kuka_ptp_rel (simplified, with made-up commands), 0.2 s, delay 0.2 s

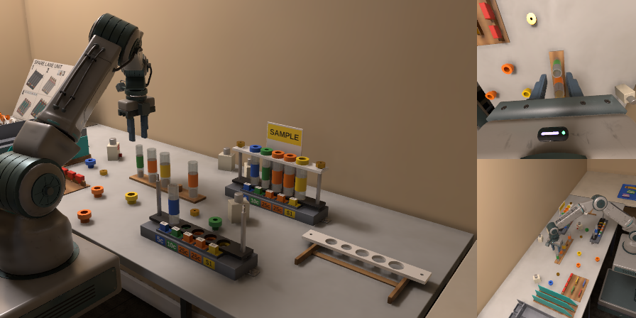R joints -8 45 35 76 -25 67 -43, 593 287 149, 0 1 -100, 100 -4 0, 38. Torso joints 540. Base. Camera -361 -819 582, 76 56 -33, 60 -80 2

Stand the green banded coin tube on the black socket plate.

PTP_REL {A1 -0.09, A2 1.07, A3 -0.60, A4 1.04, A5 -0.56, A6 -2.06, A7 0.32}
